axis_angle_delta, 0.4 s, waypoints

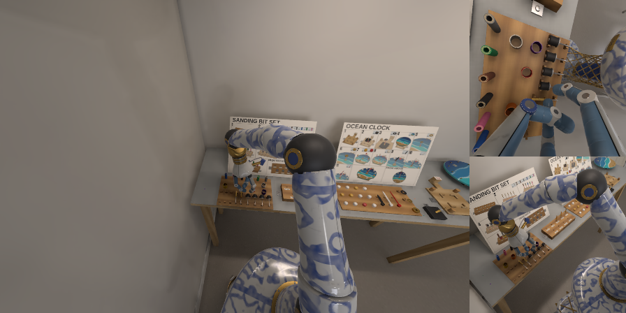R 401 263 923, -19 -34 -92, -98 3 19, 26, tips 0 28 102, 15 9 147, -15 9 146. Base. Camera 15 180 1541, 65 25 -72, 36 -93 0

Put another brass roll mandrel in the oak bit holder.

position: -1.5 4.7 -2.1; rotation: 0.06 0.96 0.27 21.3; gripper: 2.6; thumb: 0.0 0.0 0.0; middle: 0.0 0.0 0.0
base: 0.0 0.0 0.0
